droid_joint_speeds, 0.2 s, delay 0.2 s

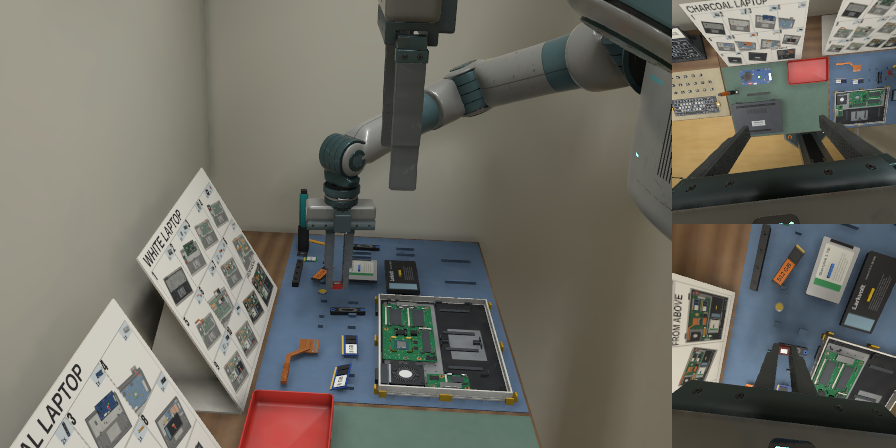R joints 50 59 -73 102 66 -77 -53, 534 -394 67, 1 0 -100, -100 -10 -1, 19. L joints 118 43 -91 117 -64 96 -105, 485 193 513, 0 0 -100, 0 -100 0, 128. Torso joints 874. Base. Camera 550 908 736, -1 -92 -39, -100 -1 3

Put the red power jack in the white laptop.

[-0.19, 0.19, -0.11, 0.23, -0.18, 0.20, 0.30, 0.88, 0.00, 0.00, 0.00, -0.01, 0.00, 0.00, 0.00, 0.00, 0.000, 0.000, 0.000, 0.00]
